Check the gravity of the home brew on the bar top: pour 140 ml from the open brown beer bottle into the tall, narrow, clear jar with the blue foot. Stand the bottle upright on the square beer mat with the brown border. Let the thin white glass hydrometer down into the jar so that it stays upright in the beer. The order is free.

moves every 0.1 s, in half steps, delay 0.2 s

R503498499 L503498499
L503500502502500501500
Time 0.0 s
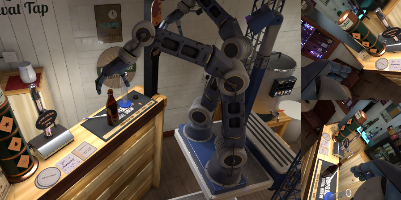C537 R527609521500600500404500473080t513490603i518589604m503590605r489590602e592604475 L470617421500600500596500527081t513510603i518411604m503411605r489410602e570603418

L502504504
L501516513508500503500
L499530523518500505500
L496546531527500506500
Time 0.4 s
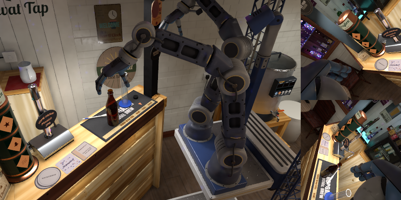C537 R527608521500600500404500473080t513490603i518589604m503590605r489590602e592604476 L470618422500600501596500527081t513510603i518411604m503411605r489410602e570603418

L494558537532502507500
L493566543535502509500
L492568545537502510500
L493570546537502510500
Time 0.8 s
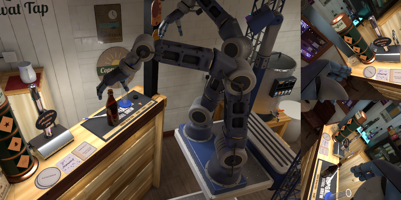C537 R527608521500600500404500473080t513490603i518589604m503590605r489590602e592604476 L469629430495598521597499526081t513510603i518411604m503411605r489410602e575602418

L493570546537500510500
L492570548538500508500
L493568546538502508500
L493566543535502509500
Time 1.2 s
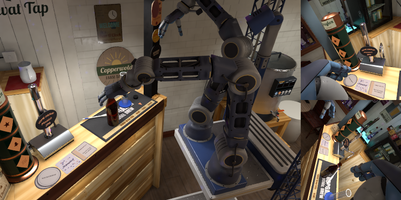C537 R527608521500600500404500473080t513490603i518589604m503590605r489590602e592604476 L466644441489588547597499525081t513510603i518411604m503411605r489410602e578602417

L493560539532500510500
L493556536529500507500
L495552533527500506500
L495550535527502506500
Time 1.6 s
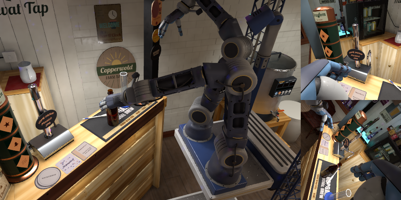C537 R527608521500600500404500473080t513490603i518589604m503590605r489590602e592604476 L464657450484573567597499524081t513510603i518411604m503411605r489410602e575602417

L495550535529502507500
L494554537530500508500
L492558538530500508500
L491562542532500510500
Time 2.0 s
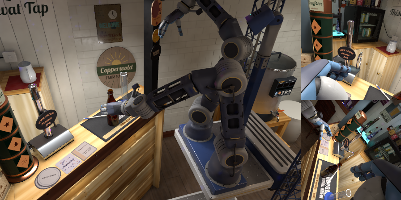C537 R527608521500600500404500473080t513490603i518589604m503590605r489590602e592604476 L462669458483557580597498522081t513510603i518411604m503411605r489410602e568604417

L490566547537500510500
L490570547537500510500
L490572547537500510500
L489572548537500510500
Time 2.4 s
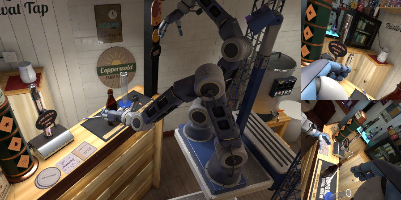C537 R527608521500600500404500473080t513490603i518589604m503590605r489590602e592604476 L460682468480534592598499522081t513510603i518411604m503411605r489410602e552609418

L491574549535500509500
L490576551529500507500
L490576554521500505500
L494568549512500503500
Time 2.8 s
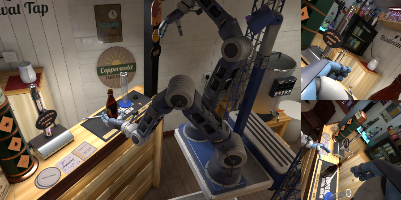C537 R527608521500600500404500473080t513490603i518589604m503590605r489590602e592604475 L457697478479508597598500522081t513510603i518411604m503411605r489410602e530623422

L497558541
L497538529502500501500
L499520516
L501506506
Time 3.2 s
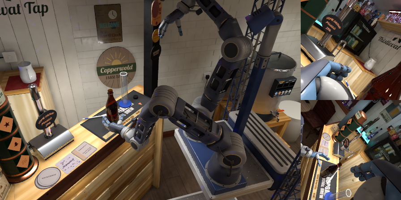C537 R527608521500600500404500473080t513490603i518589604m503590605r489590602e592604475 L455711488479501598598500521081t513510603i518411604m503411605r489410602e516638428

hold
hold
hold
R504500501
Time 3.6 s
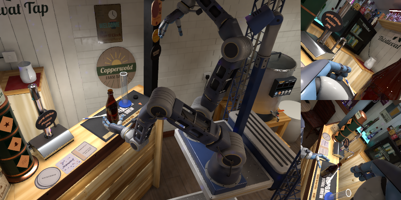C537 R527608521500600500404500473080t513490603i518589604m503590605r489590602e592604475 L455713489479500598598500521081t513510603i518411604m503411605r489410602e514641430

hold
R504498501 L504496501
hold
L504496501
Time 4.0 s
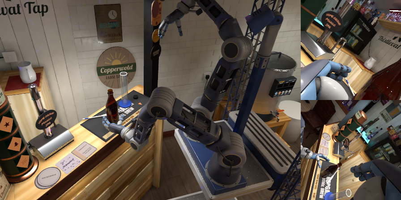C537 R527609521500600500404500473080t513490603i518589604m503590605r489590602e592604475 L455713489479500598598500521081t513510603i518411604m503411605r489410602e514641430

hold
hold
L500500500500502500500
L499502502500506500500
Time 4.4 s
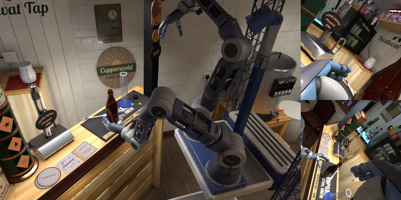C537 R527609521500600500404500473080t513490603i518589604m503590605r489590602e592604476 L455713489479500598598500521081t513510603i518411604m503411605r489410602e515641430

L493506507500512500500
L488510514500516500500
L487510527500516500500
L488508540500514500500
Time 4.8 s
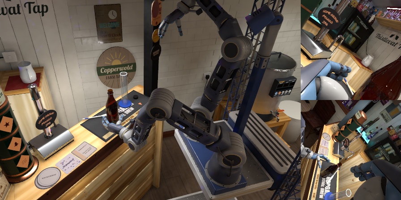C537 R527609521500600500404500473080t513490603i518589604m503590605r489590602e592604476 L454714491485500599599500515081t513510603i518411604m503411605r489410602e514642429

L493504550500510500500
L497500551
L501496549
L501498542
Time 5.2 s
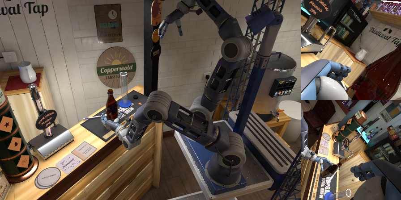C537 R527609521500600500404500473080t513490603i518589604m503590605r489590602e592604476 L451716499494500600600500506081t513510603i518411604m503411605r489410602e511647432

L500500536
L500498529
L501496520
L502498508
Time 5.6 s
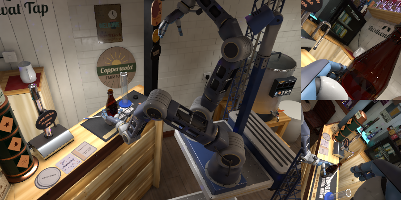C537 R527609521500600500404500473080t513490603i518589604m503590605r489590602e592604476 L451716508494500600600500506081t513510603i518411604m503411605r489410602e511649436

L503498502
hold
hold
hold
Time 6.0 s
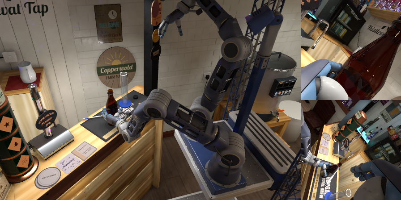C537 R527609521500600500404500473080t513490603i518589604m503590605r489590602e592604476 L451716510493500600600500507081t513510603i518411604m503411605r489410602e511649438

Lt500496501m500505500r500505500
hold
Lm500505500r500505500
Lt500494500m500505500r500505500
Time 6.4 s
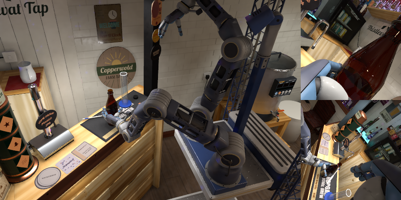C537 R527609521500600500404500473080t513490603i518589604m503590605r489590602e592604476 L451716510493500600600500507081t513508604i518411604m503413605r490413602e511649438

Lt500494500m500505500r500505500
Lt500495500m500505500r500505500
Lt500495500m500505500r500505500
Lt500494500m500505500r500505500
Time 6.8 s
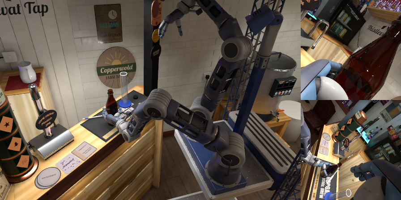C537 R527609521500600500404500473080t513490603i518589604m503590605r489590602e592604476 L451716510493500600600500507074t513501604i518411604m503419605r490419602e511649438

Lm500505500r500505500
Lt500494500m500505500r500505500
Lt500499500m500505500r500499500
Lt500493500i500503501m500501500r500499500
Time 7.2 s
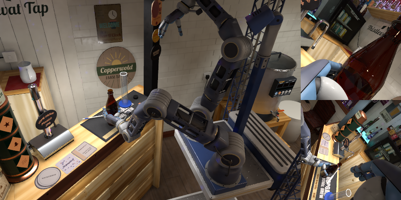C537 R527609521500600500404500473080t513490603i518589604m503590605r489590602e592604476 L451716510493500600600500507066t513496604i518411604m504425605r490424602e511649438

Lt501479498i500511503m500505499r500501500
Lt502466494i499519504m500509499r500505500
Lt502464492i499519503m500512498r500506500
Lt502463491i499520503m500514498r500507500
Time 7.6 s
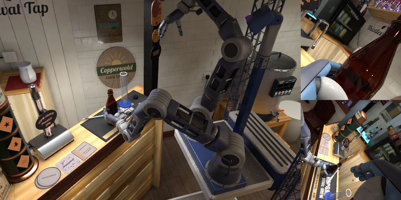C537 R527609521500600500404500473080t513490603i518589604m503590605r489590602e592604476 L451716510494500600600500506060t513493604i518414605m504426605r490423602e511649438

Li500518503
L503498499i500516502
hold
L503496499
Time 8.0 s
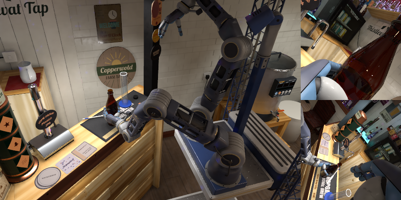C537 R527609521500600500404500473080t513490603i518589604m503590605r489590602e592604476 L451716510493500600600500507059t513493604i517415606m503427605r489425602e511649438

L503494499
L501486503499500502500
L494474508497502505500
L485464519493504510500t505460490i499517502m501510498
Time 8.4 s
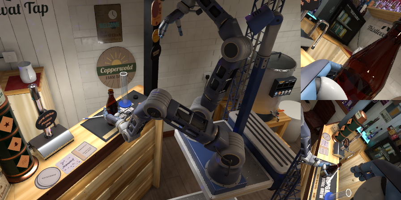C537 R527609521500600500404500473080t513490603i518589604m503590605r489590602e592604476 L451715510493500600600500507060t512495604i518416606m503429605r489426602e511649438

L473462530489508517500
L463464540484510523500
L454468546481510528500
L452468554478512529500
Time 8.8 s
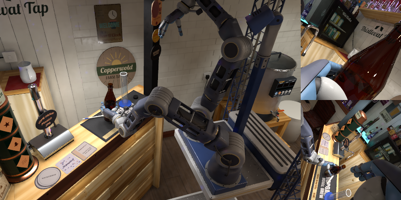C537 R527608521500600500404500473080t513490603i518589604m503590605r489590602e592604476 L446709515498506600600509502060t511495604i517416606m503429605r489426602e513647439

L450464556478512529500
L453462553480512530500
L458464549480510530500
L469466539480506530500
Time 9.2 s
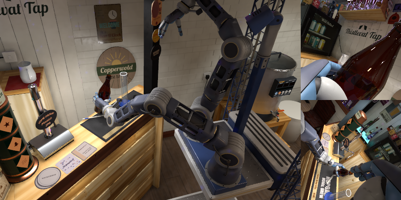C537 R527609521500600500404500473080t513490603i518589604m503590605r489590602e592604476 L436703526504521598595529490060t512495604i517416606m503429605r489426602e512652445

L484468528482504531500t506460490i500516502m500510498r500503500
L497470515480502533500
L504472508480500533500
L509472504480500533500
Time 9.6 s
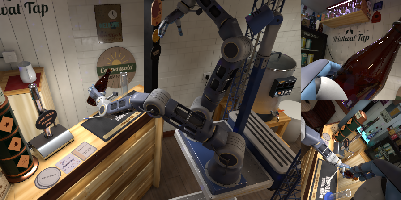C537 R527609521500600500404500473080t513490603i518589604m503590605r489590602e592604476 L429698534502535594586548480060t513495604i517416606m503429605r489427602e512657450

L512474503480500533500
L514472504483500532500t502460490r500501500
L513472506483500529500
L509474504484500528500
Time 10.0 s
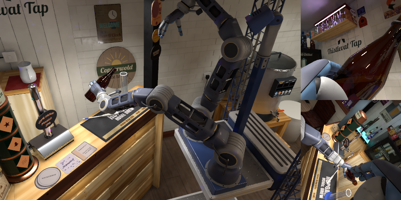C537 R527609521500600500404500473080t513490603i518589604m503590605r489590602e592604476 L431693535492547588572563472060t514495604i517416606m503429605r489427602e515653452

L511476502486500524500
L509480501488500521500i500515502r501503500
L507482500491500518500
L506488502491500513500
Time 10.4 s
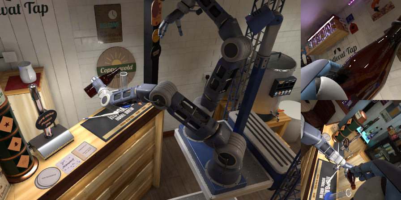C537 R527609521500600500404500473080t513490603i518589604m503590605r489590602e592604476 L432689536483554582559572465060t514495604i517416606m503429605r489427602e518649454

L504490501
L504492501498500503500
hold
Lt501460490r500502500
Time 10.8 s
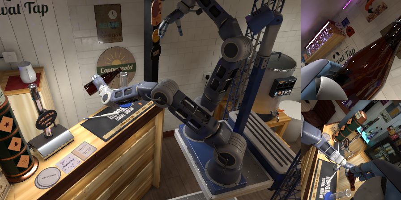C537 R527609521500600500404500473080t513490603i518589604m503590605r489590602e592604476 L432687536478557580554575461060t514495604i517416606m503429605r490427602e519647454

hold
hold
L503490499498502506500
L500484500496504509500
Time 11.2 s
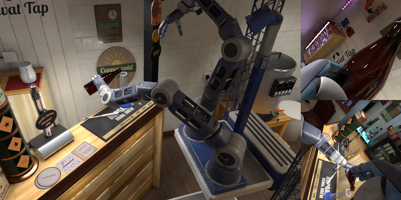C537 R527609521500600500404500473080t513490603i518589604m503590605r489590602e592604476 L432687536478557580553575461060t513495604i517416606m503429605r489427602e520647454

L498480499494502513500
L499480497492500516500
L502476497489500519500t503459490i500521502m501512498r500505500
L502478497488500518500
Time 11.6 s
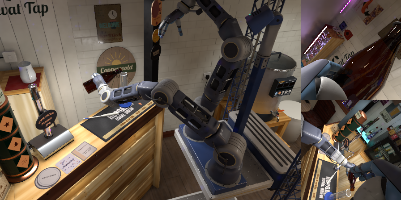C537 R527609521500600500404500473080t513490603i518589604m503590605r489590602e592604476 L432684536475557578547578458060t512495604i517416606m503429605r489426602e520647454

L501482498490500515500
L501486498493500510500i499521502
L503488499497500508500
L503488499498500506500
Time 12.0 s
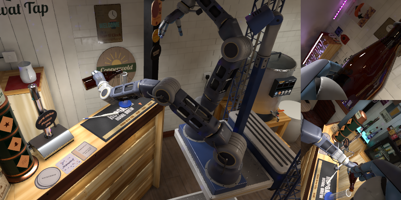C537 R527609521500600500404500473080t513490603i518589604m503590605r489590602e592604476 L431681536468560574538579452060t512496604i518417606m503429606r489427602e521645455

L503492499498500503500
L504492498
hold
L503496499499500502500
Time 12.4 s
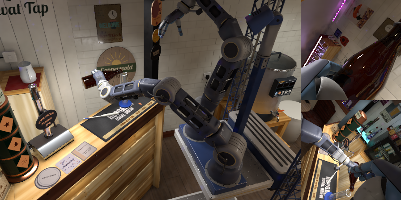C537 R527609521500600500404500473080t513490603i518589604m503590605r489590602e592604476 L431680536466560573535580451060t512496604i517417606m503430606r489427602e522644455

L503496499
hold
hold
hold
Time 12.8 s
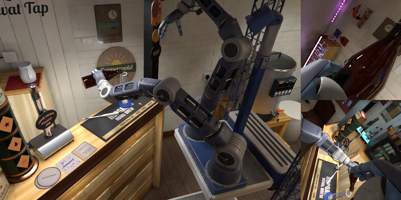C537 R527609521500600500404500473080t513490603i518589604m503590605r489590602e592604476 L431680536466560573535580451060t512496604i517417606m503430606r489427602e522644455

hold
hold
L503494499499500502500
hold
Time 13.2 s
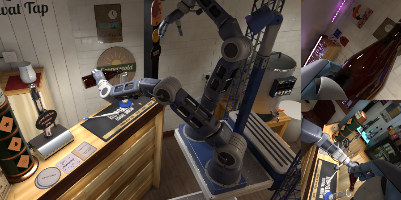C537 R527609521500600500404500473080t513490603i518589604m503590605r489590602e592604476 L431680536466560573535580451060t512496604i517417606m503430606r489427602e522644455

hold
hold
hold
hold
